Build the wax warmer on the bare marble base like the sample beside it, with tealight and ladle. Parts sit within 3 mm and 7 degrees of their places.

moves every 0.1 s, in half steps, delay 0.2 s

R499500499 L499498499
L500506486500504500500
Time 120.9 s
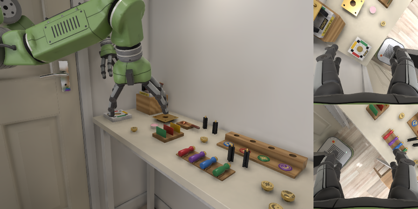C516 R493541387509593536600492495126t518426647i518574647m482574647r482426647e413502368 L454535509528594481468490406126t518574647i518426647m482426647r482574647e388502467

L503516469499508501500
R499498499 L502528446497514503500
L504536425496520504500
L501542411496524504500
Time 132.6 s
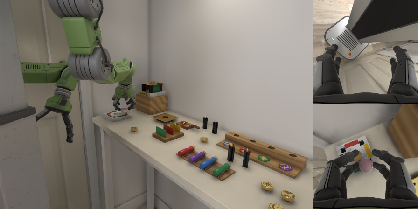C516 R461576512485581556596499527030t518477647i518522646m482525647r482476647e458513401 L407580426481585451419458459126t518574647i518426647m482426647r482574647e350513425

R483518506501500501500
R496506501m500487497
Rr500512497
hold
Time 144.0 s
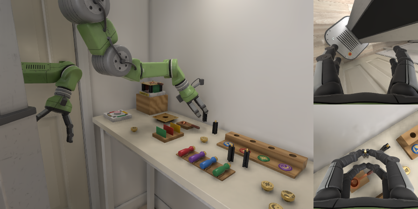C516 R557573476559580508515499401011t518487646i518513646m482507643r482495643e470511414 L407580426481585451419458459126t518574647i518426647m482426647r482574647e350513425

R447498532499462496500
R447500532499462496500
R447498532500460494500
R447498529500460494500
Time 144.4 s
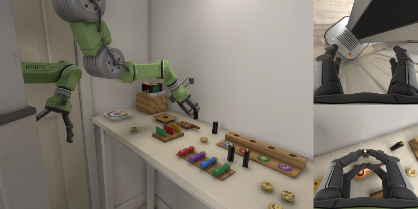C516 R547573483558579521539497408011t518487646i518513646m482507643r482495643e465512409 L407580426481585451419458459126t518574647i518426647m482426647r482574647e350513425

R447498529500460494500
R448498527500460494500
R445500525501460496500
R446500523501462496500
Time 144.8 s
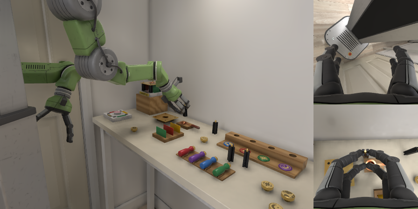C516 R536573490553577537563494423011t518487646i518513646m482507643r482495643e461513404 L407580426481585451419458459126t518574647i518426647m482426647r482574647e350513425

R445500522501462496500
R444498520501460496500
R444498520501460496500
R445498519503460494500
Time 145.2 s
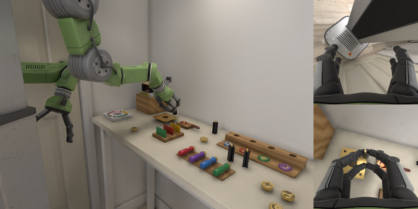C516 R524573496543575550582491443011t518487646i518513646m482507643r482495643e458513399 L407580426481585451419458459126t518574647i518426647m482426647r482574647e350513425

R444500518504460496500
R444500515503460497500
R442500513503460497500
R442500513504460496500
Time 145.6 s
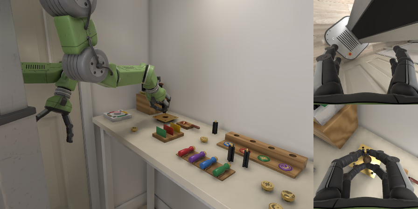C516 R511573501527572563595488472011t518487646i518513646m482507643r482495643e455513396 L407580426481585451419458459126t518574647i518426647m482426647r482574647e350513425

R442498510504460496500
R441498509504460496500
R441498509504460499500
R442500508504460499500
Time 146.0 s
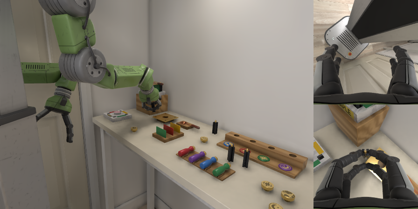C516 R500573503513571570599486497011t518487646i518513646m482507643r482495643e455513394 L407580426481585451419458459126t518574647i518426647m482426647r482574647e350513425

R441500506506460497500
R439500505506460497500
R439498502504460499500
R439498499504462499500
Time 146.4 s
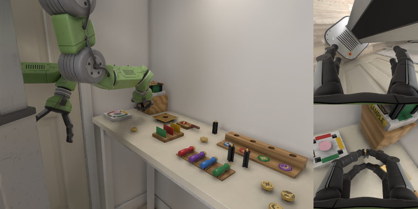C516 R487573505494568573596483524011t518487646i518513646m482507643r482495643e454513394 L407580426481585451419458459126t518574647i518426647m482426647r482574647e350513425

R439500499506462500500
R450508499506468500500
R467516499503478500500
R482518499500488500500
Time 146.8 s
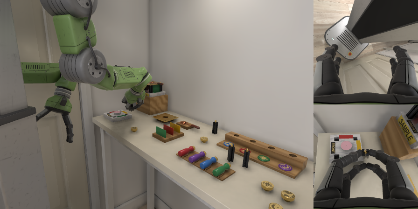C516 R473573505474566571585480549011t518487646i518513646m482507643r482495643e455514394 L407580426481585451419458459126t518574647i518426647m482426647r482574647e350513425

hold
hold
hold
R499498499
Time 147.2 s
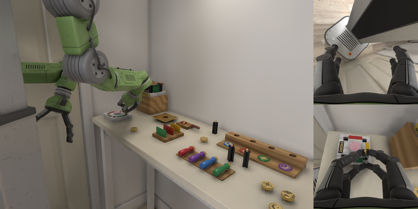C516 R468576505467565568579480558011t518487646i518513646m482507643r482495643e456514396 L407580426481585451419458459126t518574647i518426647m482426647r482574647e350513425

hold
R499502499
R501506499501498501500
R501508499
R499508499
R499506496
